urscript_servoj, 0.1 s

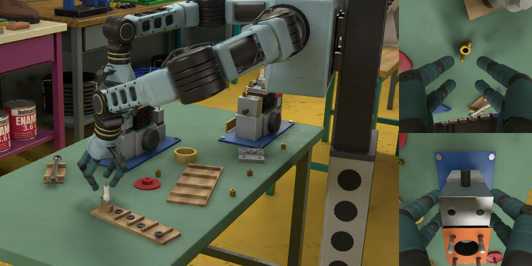R joints 87 -3 -96 57 90 -83 70, 525 53 145, 1 1 -100, 98 -18 1, 58, tips 18 -36 131, 19 38 131, -19 37 131, -19 -37 131. L joints 70 73 -96 107 -102 52 85, 462 299 48, 22 -20 -96, 67 75 0, 28, tips 19 22 131, 19 -22 131, -19 -22 131, -19 22 131. Torso joints 708. Base. Camera -150 1585 648, 26 -91 -32, -96 -29 3
servoj([1.5212, -0.0441, -1.6701, 0.9929, 1.5750, -1.4495, 1.2226]) # right
rq_move(123) # right
set_thumb([0.018, -0.036, 0.131]) # right
set_index([0.019, 0.038, 0.131]) # right
set_middle([-0.019, 0.037, 0.131]) # right
set_ring([-0.019, -0.037, 0.131]) # right
servoj([1.2295, 1.2676, -1.6701, 1.8684, -1.7749, 0.9021, 1.4779]) # left
rq_move(191) # left
set_thumb([0.019, 0.022, 0.131]) # left
set_index([0.019, -0.022, 0.131]) # left
set_middle([-0.019, -0.022, 0.131]) # left
set_ring([-0.019, 0.022, 0.131]) # left
set_torso([0.708])
set_base([0.000, 0.000, 0.0000])

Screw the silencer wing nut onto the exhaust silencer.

servoj([1.5161, -0.0473, -1.6723, 0.9879, 1.5723, -1.4449, 1.2215]) # right
rq_move(157) # right
set_thumb([0.018, -0.017, 0.127]) # right
set_index([0.019, 0.007, 0.123]) # right
set_middle([-0.019, 0.007, 0.123]) # right
set_ring([-0.019, -0.006, 0.124]) # right
servoj([1.2223, 1.2630, -1.6739, 1.8644, -1.7819, 0.8924, 1.4813]) # left
set_index([0.019, -0.022, 0.132]) # left
set_base([0.000, 0.000, 0.0002])
